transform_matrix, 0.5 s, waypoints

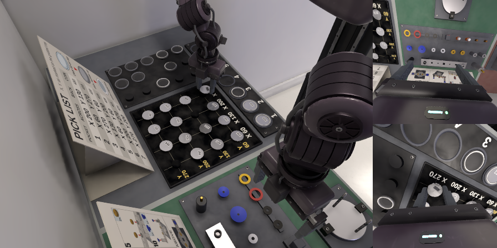R 276 -208 40, 0 0 -100, -52 86 0, 39. L 417 286 236, 0 0 -100, 0 100 0, 110. Base. Camera 658 396 742, -28 -55 -79, -88 47 -2
right matrix: -0.857 -0.516 0.002 0.276 -0.516 0.857 0.003 -0.208 -0.003 0.002 -1.000 0.040; gripper: 0.039
left matrix: -1.000 0.000 -0.003 0.417 0.000 1.000 -0.001 0.286 0.003 -0.001 -1.000 0.236; gripper: 0.110
base: 0.000 0.000 0.000

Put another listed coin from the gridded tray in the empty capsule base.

right matrix: -0.738 -0.675 0.000 0.192 -0.675 0.738 0.003 -0.164 -0.002 0.002 -1.000 0.054; gripper: 0.033
left matrix: -1.000 0.000 -0.001 0.417 0.000 1.000 -0.001 0.286 0.001 -0.001 -1.000 0.236
